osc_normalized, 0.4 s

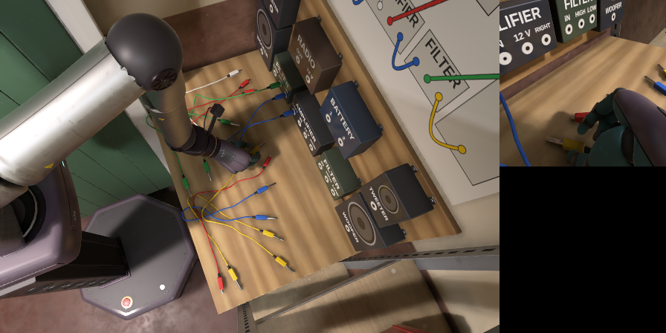R 566 53 31, 60 24 -77, 38 -93 0, 11, tips 15 28 125, 15 65 125, 6 43 74, -10 40 67, -22 39 60. Base. Camera 404 -233 892, 15 27 -95, 92 -38 4

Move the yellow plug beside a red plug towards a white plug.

[0.013, 0.002, -0.081, 0.000, 0.000, 0.000, 0.77, 0.000, 0.000, 0.000, 0.000, 0.000, 0.000, 0.000, 0.000, 0.000, 0.000, 0.000, 0.000, 0.000, 0.000, 0.000, 0.000, 0.000, 0.000]
